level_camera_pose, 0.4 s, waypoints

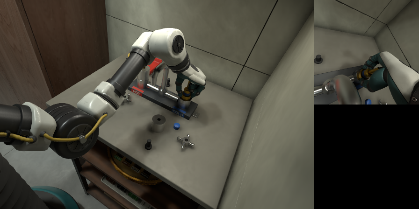R 149 422 496, 0 100 0, 96 0 28, 25, tips 17 27 124, 23 68 125, 5 67 125, -10 40 61, -21 39 55. Base. Camera 500, 8 70 71, 99 -11 0
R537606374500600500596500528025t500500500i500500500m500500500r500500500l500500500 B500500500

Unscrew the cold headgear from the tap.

R538606374500600500549500587010t501526491i498486496m500488495r500500497l500500498
